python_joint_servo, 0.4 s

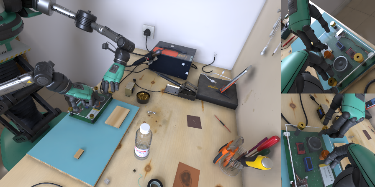R joints 49 24 -43 94 49 -70 -8, 548 -29 61, 1 0 -100, 63 78 0, 51, tips 15 14 124, 24 79 125, 6 80 125, -10 40 66, -21 39 59. L joints 74 27 -63 59 99 -77 -72, 589 103 65, 1 0 -100, 8 100 0, 20, tips 15 -29 124, 24 -64 125, 6 -65 125, -10 -39 63, -22 -40 56. Torso joints 219. Base. Camera 926 -400 558, -27 72 -64, 91 41 7
right.servo_j([0.849, 0.425, -0.759, 1.642, 0.862, -1.227, -0.145])
right.gripper.move(0.051)
right.move_thumb(0.015, 0.014, 0.124)
right.move_index(0.024, 0.079, 0.125)
right.move_middle(0.006, 0.080, 0.125)
right.move_ring(-0.010, 0.040, 0.066)
right.move_little(-0.021, 0.039, 0.059)
left.servo_j([1.285, 0.471, -1.107, 1.028, 1.721, -1.337, -1.256])
left.gripper.move(0.020)
left.move_thumb(0.015, -0.029, 0.124)
left.move_index(0.024, -0.064, 0.125)
left.move_middle(0.006, -0.065, 0.125)
left.move_ring(-0.010, -0.039, 0.063)
left.move_little(-0.022, -0.040, 0.056)
torso.move(0.219)
base.move(0.000, 0.000, 0.000)

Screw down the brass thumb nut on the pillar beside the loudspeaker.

right.servo_j([0.843, 0.426, -0.763, 1.634, 0.856, -1.220, -0.149])
right.gripper.move(0.049)
right.move_thumb(0.016, 0.015, 0.125)
right.move_index(0.024, 0.077, 0.126)
right.move_middle(0.006, 0.079, 0.125)
left.servo_j([1.228, 0.708, -1.204, 1.497, 1.324, -0.929, -0.209])
left.move_thumb(0.016, -0.029, 0.124)
left.move_ring(-0.010, -0.040, 0.065)
left.move_little(-0.022, -0.040, 0.058)
torso.move(0.218)
